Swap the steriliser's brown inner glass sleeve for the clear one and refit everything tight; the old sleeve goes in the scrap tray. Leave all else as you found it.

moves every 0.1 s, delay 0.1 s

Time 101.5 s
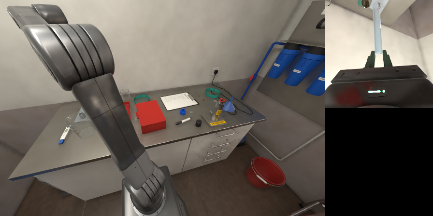C540 R371542401445569548434500425022e461516302

R555479499500507499500
R556481498500508499500
R557485499500508500500
R558487499500509500500
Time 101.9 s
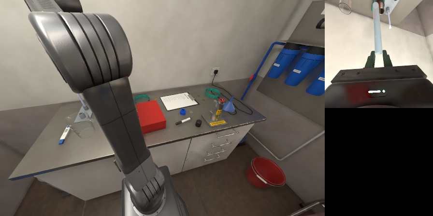C540 R394533401451569553426500432022e472513294

R558489499500510500500
R558491499500510500500
R558493499500510499500
R559495499500511499500
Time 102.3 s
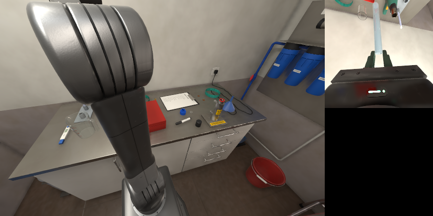C539 R419528401458568560418500443022e481512285

R559497499500512500500
R559498500500513500500
R559499500500513499500
R559500500500513499500
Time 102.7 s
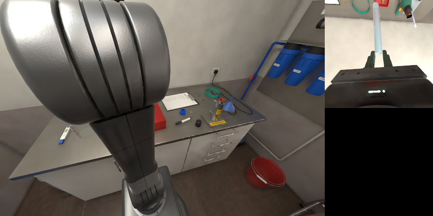C539 R444527401469569566410500457022e486512277

R559501499500514500500
R560502499500515500500
R560503499500515499500
R560504500500515499500
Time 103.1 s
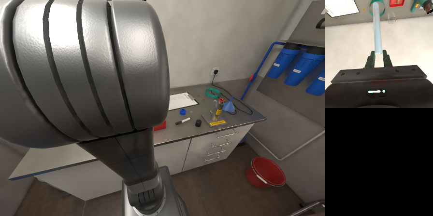C539 R470527401482569571403499476022e486513271

R559504500500515500500
R559506499500515500500
R560507499500515500500
R560507499500515499500
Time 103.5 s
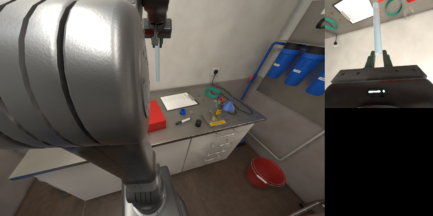C539 R495529400498569573400499497022e483513269

R559508499499515499500
R559509499500514500500
R559509500500514500500
R559510499500514499500
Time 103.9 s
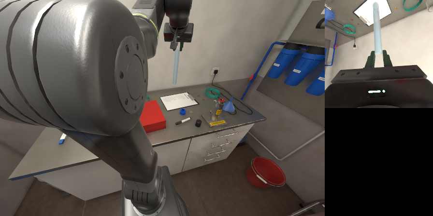C539 R521533400512569571402499518022e481512274

R559511499500513499500
R558512498500513500500
R558512498500513500500
R558512498500512499500
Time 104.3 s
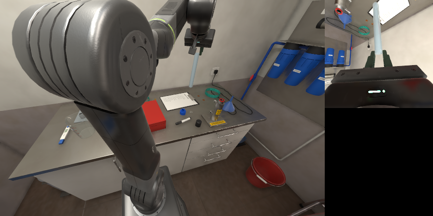C539 R546538399526569568407499536022e482512282

R557513499500511499500
R557515499500511499500
R557516498500510499500
R556517498500509500500
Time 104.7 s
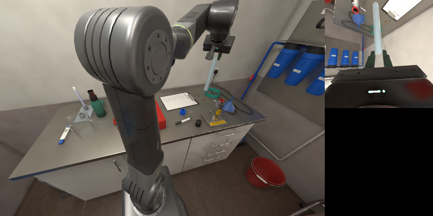C540 R570543398537569562414500551022e488513292

R553518498500509500500
R545519499500508499500
R535518498500506499500
R520516499
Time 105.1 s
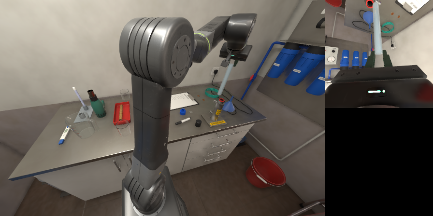C540 R593551397544569557421500562022e497515302

R509513499500502500500
R501507499
hold
R499500500
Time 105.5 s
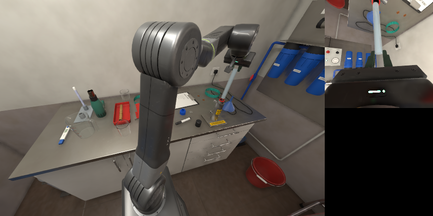C540 R599557397546569555424500564022e501516304

R499499500
hold
hold
hold
hold
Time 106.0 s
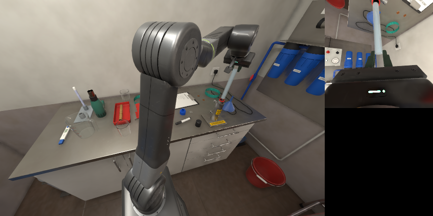C540 R599557397546569555424500564022e501516305

hold
R497499499
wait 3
R499500500
R499501500
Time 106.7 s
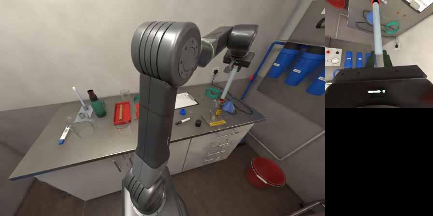C540 R598557397546569555423500564022e500516304

R498503500
R498504500500500499500
R498504500
R499504500
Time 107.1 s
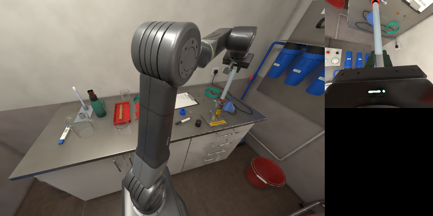C540 R598558397547569555423500564022e500516304

R499504500
R499504499
R499504499
R499504499
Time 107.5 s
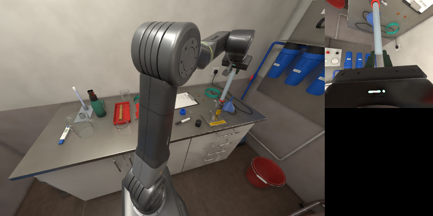C540 R598561398547569555423500564022e500516305

R499505499
R499505499
R499504499
hold
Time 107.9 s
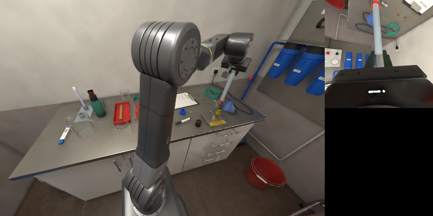C540 R598563398547569555423500564022e500516305

hold
hold
R498513500
R498528500
R499537500
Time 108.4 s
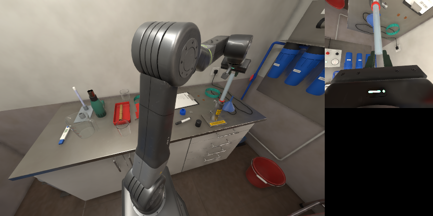C540 R598565398547569555424500564022e501516305

R499539499
R499541499
R499542499
R499542499
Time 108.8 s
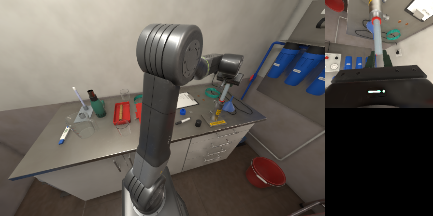C540 R598582398547569555424500564022e503517307

R499540499
R498532499
R498524499
R498512499
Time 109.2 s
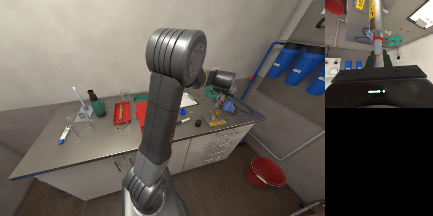C540 R598599398547569555423500564022e506519312

hold
R499499499
hold
hold
R498501499
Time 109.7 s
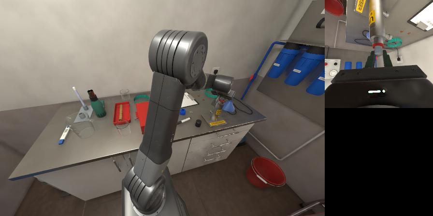C540 R598603398547569555423500564022e507519313

R498503499
R498504499
R499504499
hold
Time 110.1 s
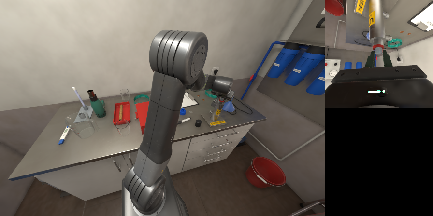C540 R598604398547569555424500564022e507520313

hold
hold
R498501499500500500522
hold
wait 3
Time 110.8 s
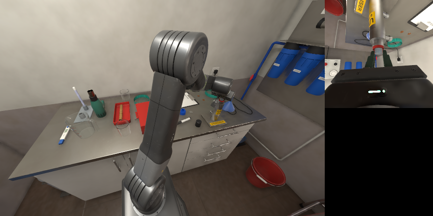C540 R598604398547568556423500564022e507520313

hold
hold
hold
R497487496
R494476494499499500500
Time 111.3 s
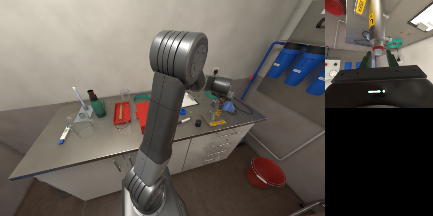C540 R598605397547569555423500564044e507520313

R488472495495495500500
R483477499491491500500
R477487504489488499500
R473498507488486499500
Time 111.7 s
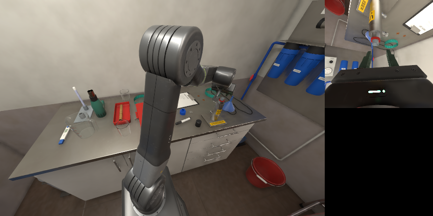C540 R592594396542573553418506557044e503517309

R471508509488485499500
R472512509488485499526
R472514509489485499500
R473515509489485500500
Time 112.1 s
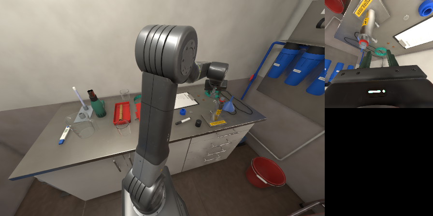C540 R581598400533582548408516536044e501517310

R474516508489484500500
R475517509489484500500
R476518508490484500500
R476518508490484500500
